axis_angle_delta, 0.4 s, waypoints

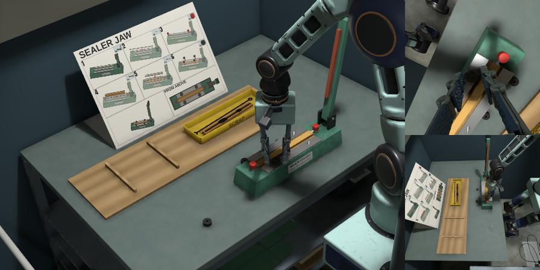R 404 14 88, 0 -1 -100, 71 71 0, 31. Base. Camera -523 875 1151, 65 -45 -61, -61 -79 -8

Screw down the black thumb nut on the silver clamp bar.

position: 0.0 0.0 0.0; rotation: 0.03 -0.01 -1.00 20.2; gripper: 1.2
base: 0.0 0.0 0.0
